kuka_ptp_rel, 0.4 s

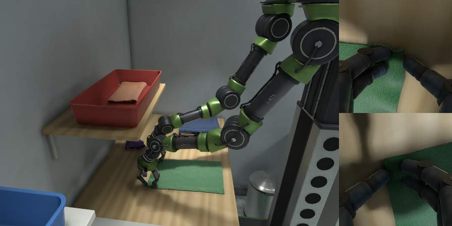R joints -15 22 52 -16 -40 -154, 610 -95 18, -8 0 -100, -100 4 8, 15, tips 0 -16 146, 12 15 147, -12 16 147. L joints -15 22 52 -15 -40 -156, 610 98 18, -8 1 -100, 100 2 -8, 17, tips 0 18 145, 12 -15 147, -12 -17 147. Torso joints 732. Base. Camera 392 937 806, 13 -89 -43, -99 -14 0

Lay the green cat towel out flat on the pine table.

R: PTP_REL {A1 0.03, A2 0.07, A3 -0.12, A4 0.03, A5 0.03, A6 -0.05}
R: GRIP(0.0)
R: SET_thumb({thumb_x 0.0, thumb_y 5.6, thumb_z 0.1})
R: SET_index({index_x 0.0, index_y -4.8, index_z 0.1})
R: SET_middle({middle_x 0.0, middle_y -5.3, middle_z 0.2})
L: PTP_REL {A1 0.02, A2 0.11, A3 -0.21, A4 0.00, A5 0.08, A6 0.00}
L: GRIP(3.4)
L: SET_thumb({thumb_x 0.0, thumb_y -4.5, thumb_z 0.1})
L: SET_index({index_x 0.0, index_y 5.6, index_z 0.2})
L: SET_middle({middle_x 0.0, middle_y 5.2, middle_z 0.1})
